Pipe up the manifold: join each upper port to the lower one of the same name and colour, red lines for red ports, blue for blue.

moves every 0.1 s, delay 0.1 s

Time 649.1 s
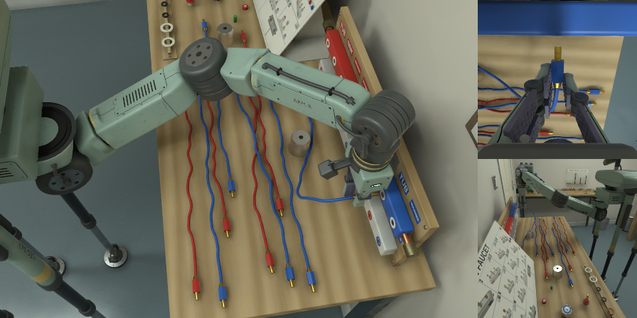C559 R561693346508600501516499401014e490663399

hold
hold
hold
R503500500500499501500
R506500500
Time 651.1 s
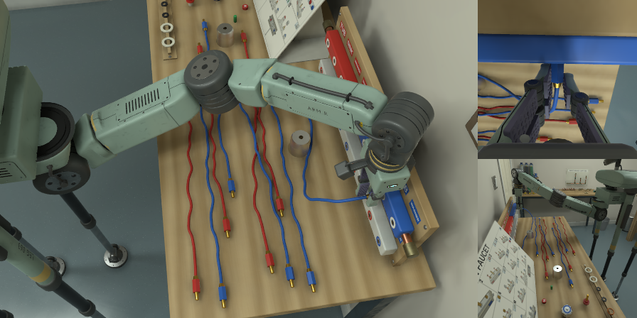C559 R568694347507600502517501401014e492664392

R499500500
hold
hold
R499500500500500500512
hold
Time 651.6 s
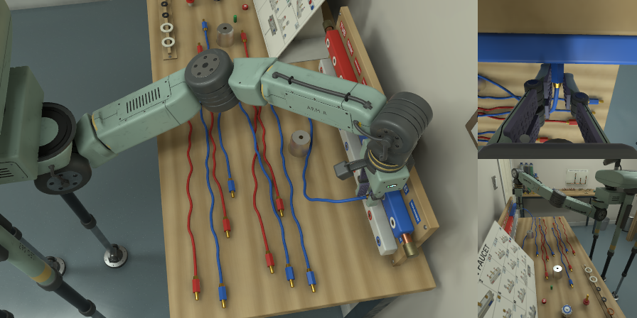C559 R568694347508600502517500401014e492664393

hold
hold
R497495500e497494501
R490485499e494489503
R484482504500498500500e492490510
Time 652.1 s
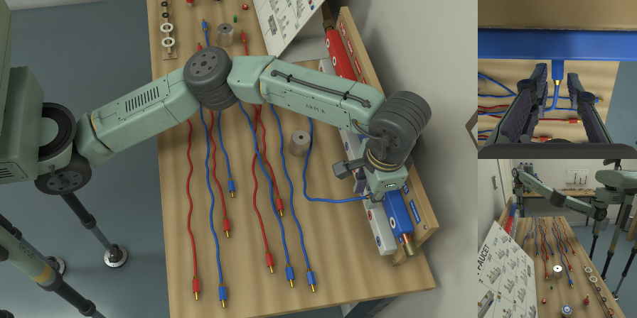C559 R567692347508600502517500401026e492663393

R480487513500494500500e488494522
R481499530500488499500e485498535
R485511549500481499500e480503545
R490519560500476500500e478506545
R492522563500473500500e477508542
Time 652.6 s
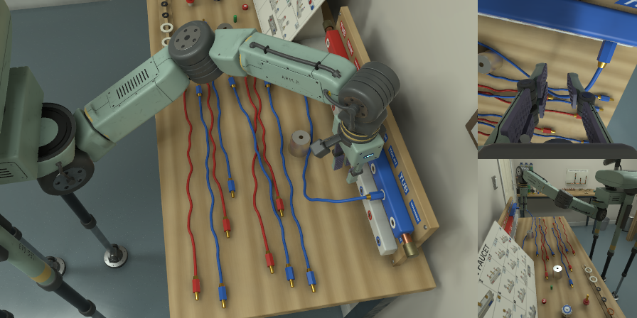C559 R557691363509600504539500408026e484660408

R493522561501472499500e476508537
R493522563501471499500e476508533
R493521561501471499500e479508528
R493522562502470499500e480508525
R493522561502471500500e481507521
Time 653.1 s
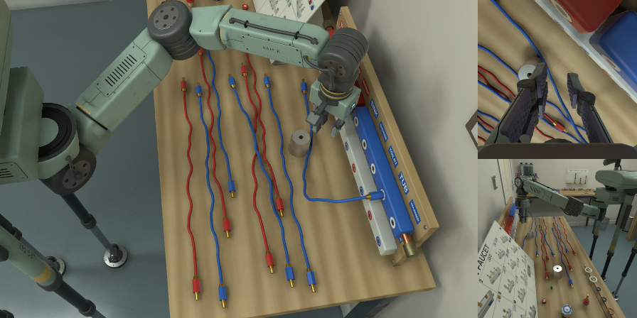C559 R553703397508599510581500442026e471665428

R493522561502472500500e482507518
R493521561502473499500e484508517
R493521560502475499500e485509515
R494519556502478500500e489509511
R496515541501485500500e494508507
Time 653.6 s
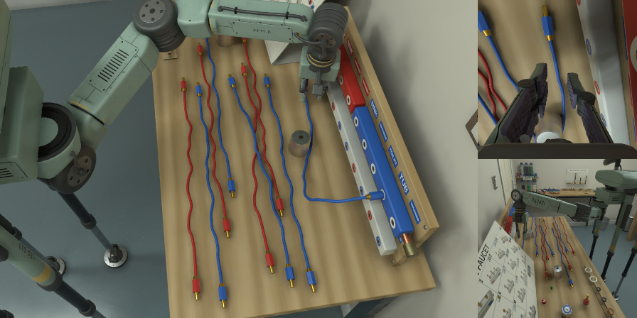C559 R549715431502599515599500490026e461669438

R497510529501490500500e496504504
R498506517
R499503510501498500500
hold
hold
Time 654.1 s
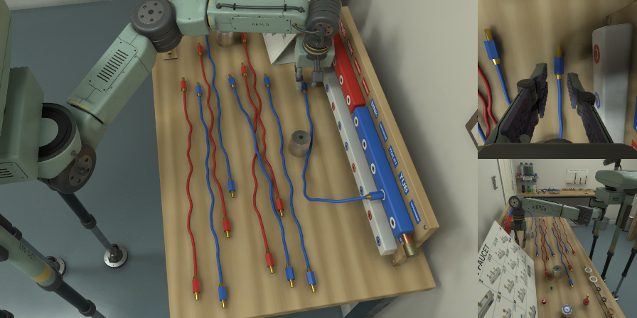C559 R547720443499599516600500503026e459672440

hold
hold
R500507499
R500515498500501500500
R500518499
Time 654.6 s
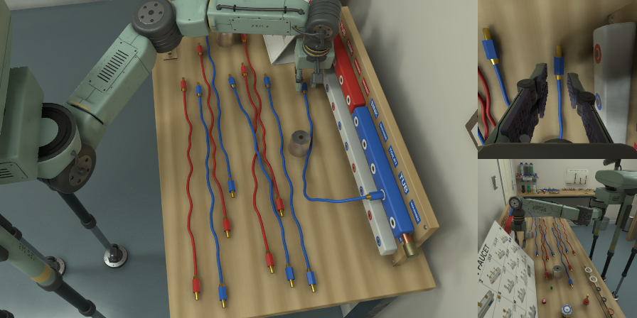C559 R547722442499599516600500503026e459673441

R500517500
R500513499
R500510499
R500505500
hold
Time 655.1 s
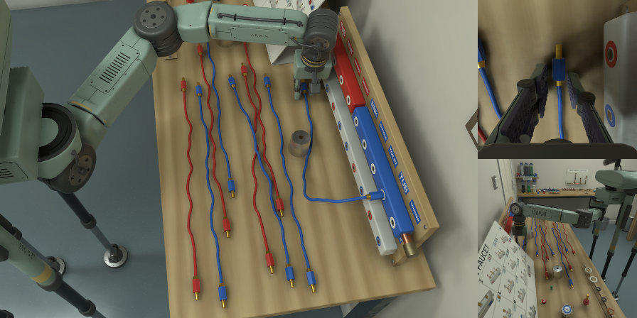C559 R548729442499599516600500502026e458677442

hold
R500501500500500500474
hold
hold
hold
hold
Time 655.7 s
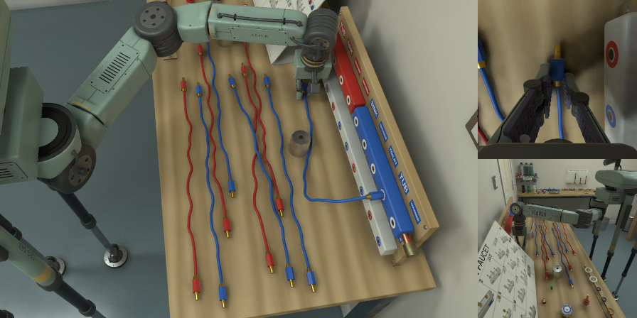C559 R547729442499599516600500502014e458677442

hold
hold
hold
R499494500
R497483500
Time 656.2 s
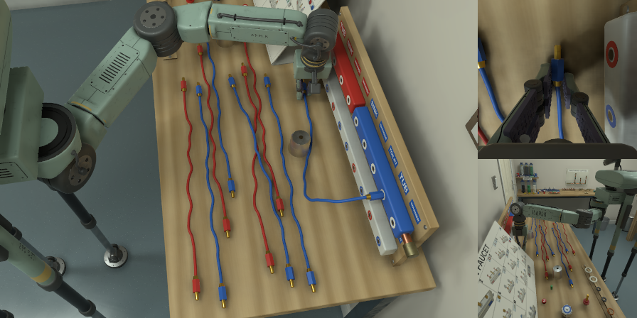C559 R547729442499599516600500502014e458677442

R493467499e495481498
R488452498e491473497
R484442498e489471496
R482440498e489471495
R480439496499501500500e488470494
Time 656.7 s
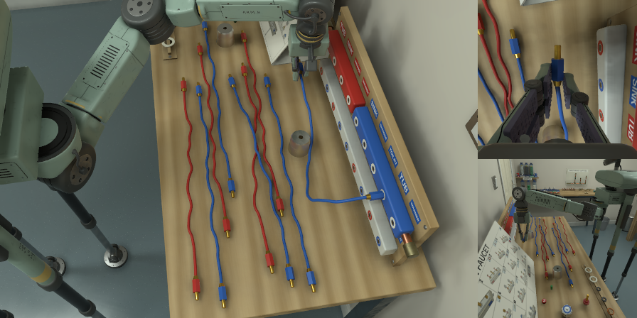C559 R541705441500599516600500502014e454667441

R476440494499503501500e485472494
R467447491500510501500e476476499
R458459487500521501500e464483507
R456478482500527501500e461494513
R463498477499528501500e467505515
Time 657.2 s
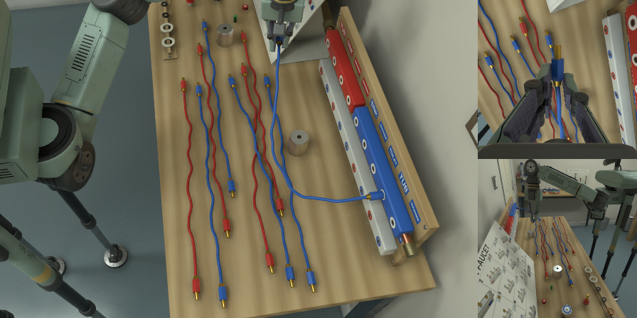C559 R524678436504599516598499480014e442653441

R482517473499528501500e484514513
R506528471499530501500e505520509
R523533471499531501500e521522504
R531534473500532500500e527524501
R534532475500532499500e529524499
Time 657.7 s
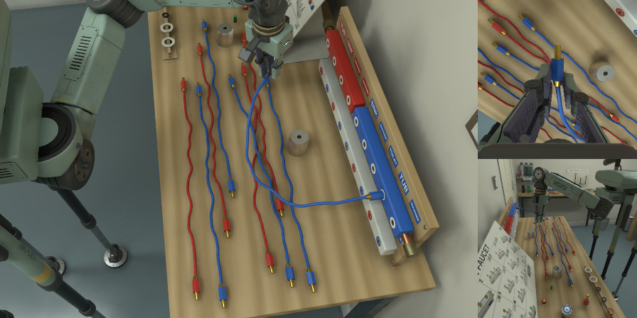C559 R523689421510599512573501431014e437660446

R537534475499533499500e531524496
R539536476499532500500e532524493
R540539477500530499500e532525491
R537538479500523499500e529523490
R529533486500512499500e521519492
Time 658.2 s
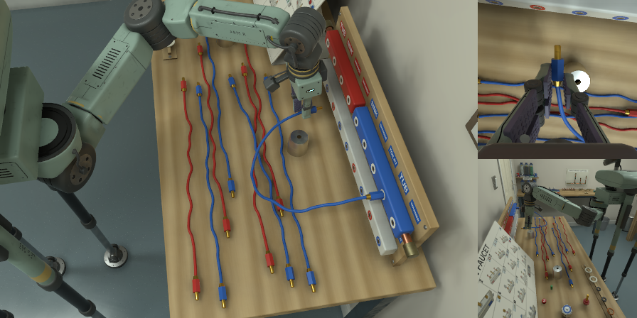C559 R544709408515599503522500402014e455673443

R519524494500504499500e512512495
R510515498
R505508500
hold
hold
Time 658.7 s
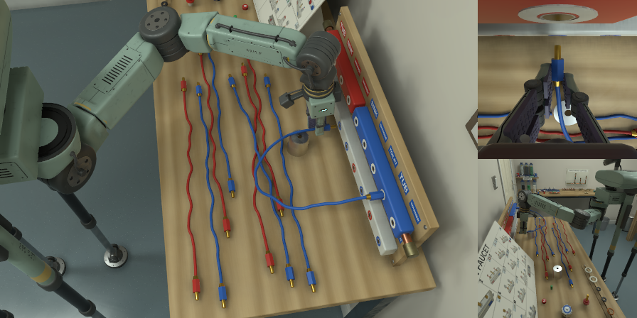C559 R552718405516599502515500401014e462679440

hold
hold
R500501500
hold
hold
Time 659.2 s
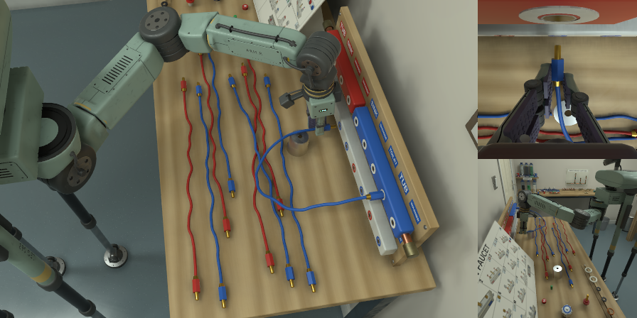C559 R552718405516599502516500401014e462679440

R503502501
R506502501500499499500
R508502501
R509501501
R509501501
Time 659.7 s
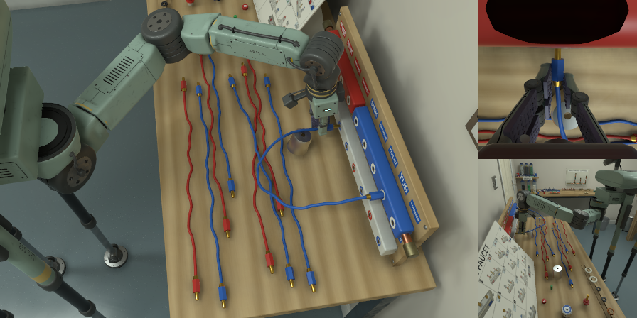C559 R554719406516599502516500401014e463680439

R509501501501500499500
R510502502
R512502502500500498500
R511502502
R510502501
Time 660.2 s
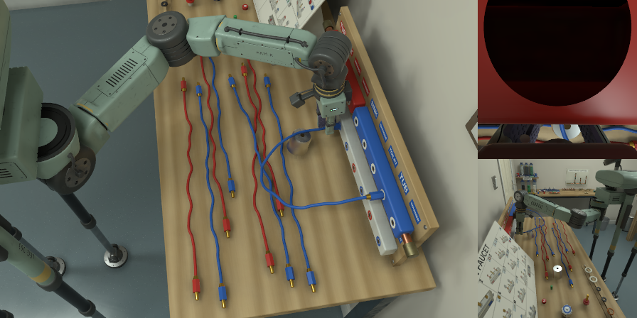C559 R558719406516599503516500401014e466680437

R509502501
hold
R503502501501500500500
R499501500501500502500
R498501500
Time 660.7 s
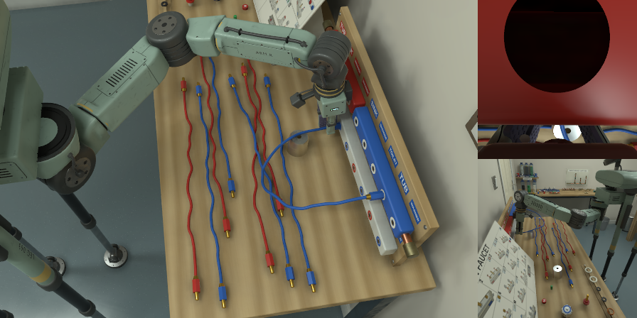C559 R558719406518598503516500401014e466680437

hold
hold
R500500500500500500500
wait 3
R499500500500500500512
hold
hold
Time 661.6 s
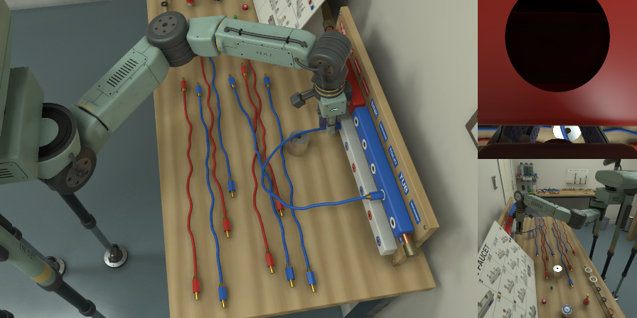C559 R558719406517598503516500401015e466680437

hold
hold
hold
R498496500
R493487499500500501500
R487475496
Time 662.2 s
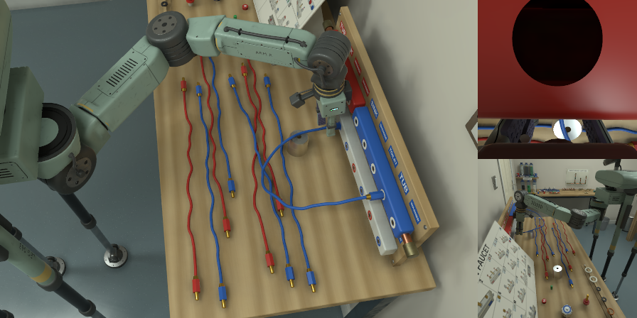C559 R558718406517598503516500401026e466680438

R481462492500500501500e491480501
R477453486500499501500e491473498
R477452478500495501500e494472494
R477460480500490500500
R478477496500484500500
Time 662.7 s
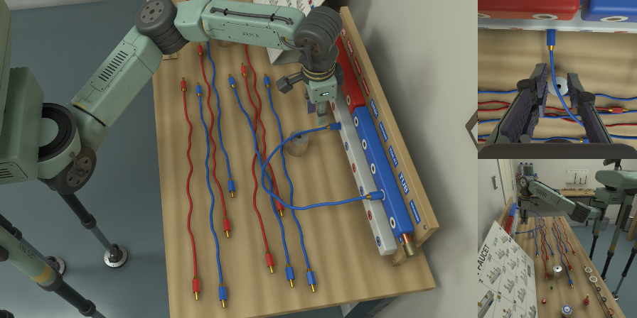C559 R548697400516599503520500402026e462669437

R479496515500479501500
R482511529499474501500
R485519535499470500500e478503515
R487521537500469500500e479502513
R488521536500469501500e482503511
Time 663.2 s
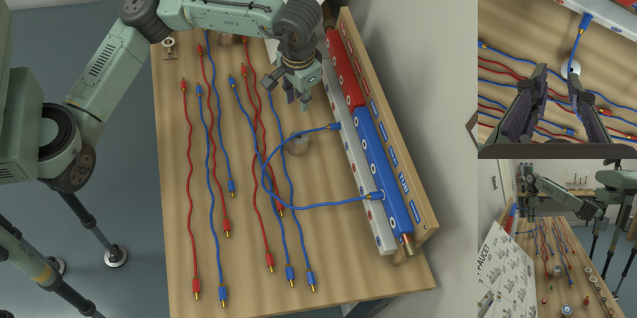C559 R537696408514599509559500419026e453666442

R488522535500468501500
R488521534500469500500
R488521535501469500500
R488521536500469500500e486505507
R488523537500470500500e485505507
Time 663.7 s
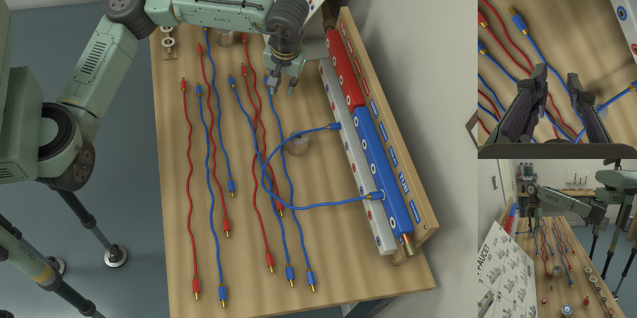C559 R530708428505599515594500466026e444669447

R487522537500472500500
R489518530500478500500
R492514523501485500500
R495509515501492500500
R498505509
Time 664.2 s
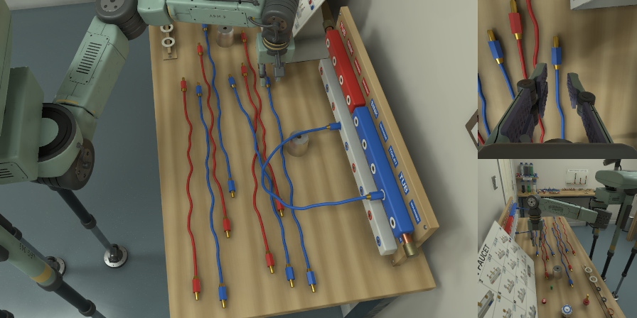C559 R524718445498599516599500512026e437673451

R499502504
R500501501500500500500
R500500500
hold
R500502499
R501509499
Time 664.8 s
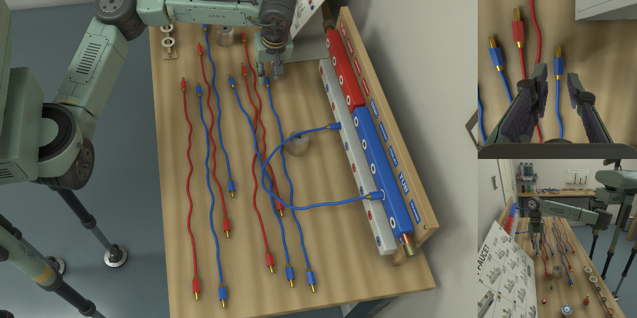C559 R523720448498599516599500514026e436674451

R501515499e501505501
R501518499499501501500e500505501
R500516499
R500512499500500500500
R500507500
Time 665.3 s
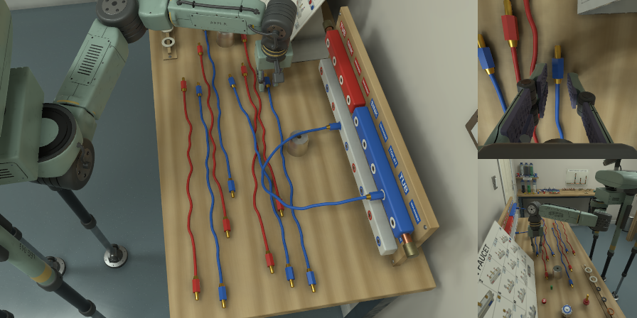C559 R523727447497599515599501513026e437677452

hold
hold
R500501500500500500474
hold
hold
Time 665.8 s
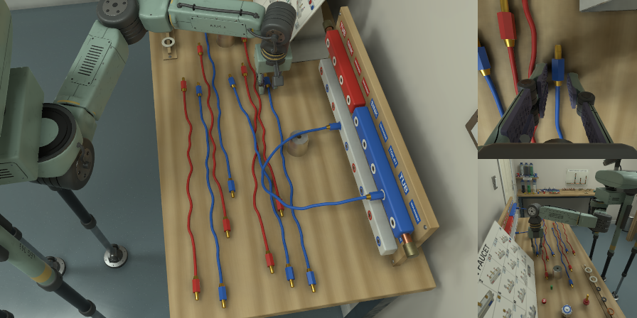C559 R523729447497599516599501514023e436678452

R501500500
hold
hold
hold
hold
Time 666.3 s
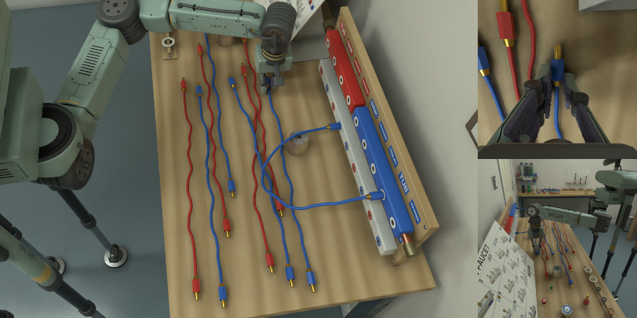C559 R524729447497599516599501514014e437678452

hold
R502492499
R505482498500501500500
R507478496500509500500
R508481495500519500500
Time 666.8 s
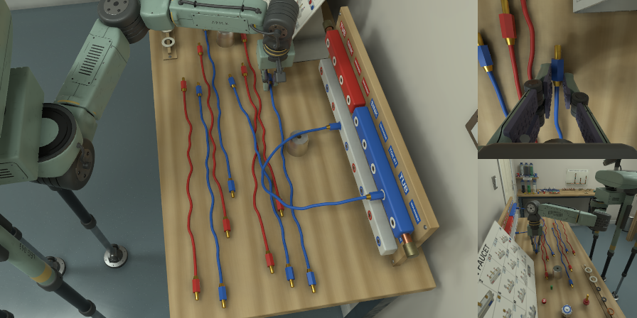C559 R525724446498599516599500511014e438676451

R509484496500525500500e502494498
R509486496500529500500e499495499
R508487495500530500500e500497499
R508489495500530500500
R509491495500530500500
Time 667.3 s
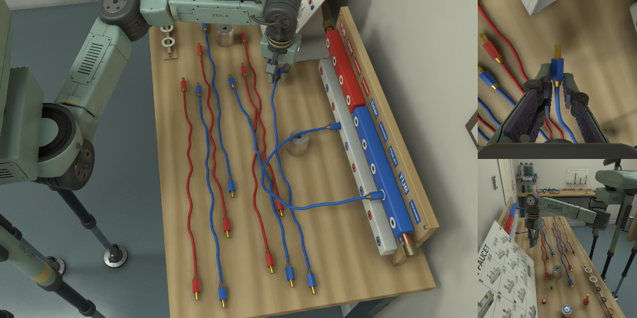C559 R530716444506599515592501462014e439673450

R510492494500530500500e502502500
R511493493500530500500e504501499
R511494492500530500500e504503499
R512497491500530500500e507503498
R512498491500530500500e508504498
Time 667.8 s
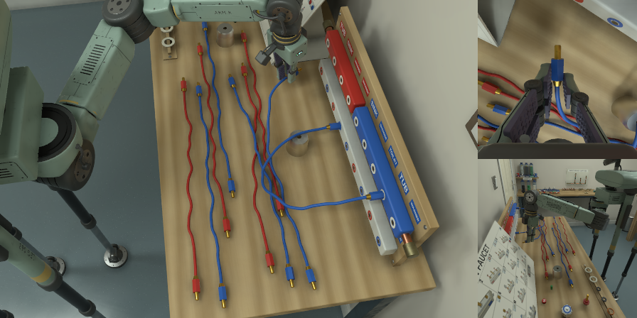C559 R535712440513599510557501418014e441675450

R514500490500530500500e511506497
R515503490500528499500e512507497
R517510492500518499500e514507496
R518516494500507500500
R514516496
